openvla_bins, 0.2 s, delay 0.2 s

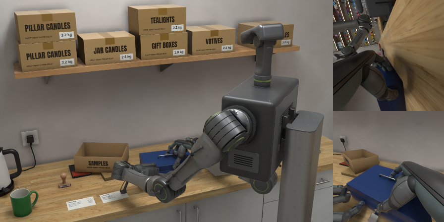R 24 255 2072, -56 80 22, -38 -49 78, 62, tips 19 1 149, 18 108 149, 8 54 75, -12 51 67, -26 50 60. L -71 335 2017, 15 17 98, -99 -4 15, 67, tips 17 -9 148, 28 -89 149, 9 -98 150, -12 -48 79, -26 -46 71. Camera 1029, -1 -94 -34

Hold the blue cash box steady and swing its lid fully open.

128 128 128 128 128 128 105 128 128 128 128 128 128 128 128 128 128 128 128 128 128 128 128 128 128 128 128 128 110 128 128 128 128 129 128 128 128 128 128 128 126 128 128 127
